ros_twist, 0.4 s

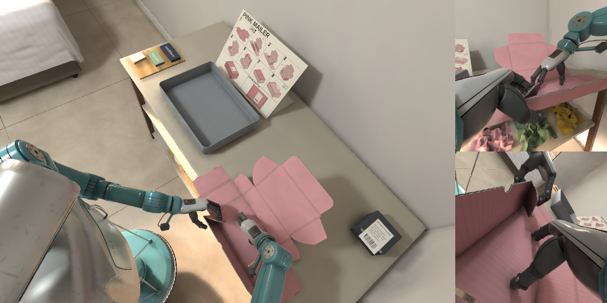R 523 -229 815, 16 1 -99, 7 100 2, 96, tips 15 -11 122, 21 106 124, 4 106 125. L 428 -119 846, 17 -69 -71, -95 7 -30, 45, tips 15 -18 124, 21 -81 126, 4 -76 125. Base. Camera 304 -245 1767, 34 31 -89, 79 -60 9

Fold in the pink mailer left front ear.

right_twist: {linear: {x: 0.000, y: 0.000, z: 0.000}, angular: {x: 0.00, y: 0.00, z: 0.00}}
right_gripper: {position: 0.088}
right_thumb: {thumb_x: 0.000, thumb_y: 0.000, thumb_z: 0.000}
right_index: {index_x: 0.000, index_y: 0.000, index_z: 0.000}
right_middle: {middle_x: 0.000, middle_y: 0.000, middle_z: 0.000}
left_twist: {linear: {x: 0.011, y: 0.000, z: -0.001}, angular: {x: 0.02, y: 0.15, z: 0.00}}
left_gripper: {position: 0.029}
left_thumb: {thumb_x: 0.000, thumb_y: -0.015, thumb_z: 0.000}
left_index: {index_x: 0.000, index_y: 0.002, index_z: 0.000}
left_middle: {middle_x: 0.000, middle_y: 0.004, middle_z: 0.001}
cmd_vel: {linear: {x: 0.000, y: 0.000}, angular: {z: 0.000}}
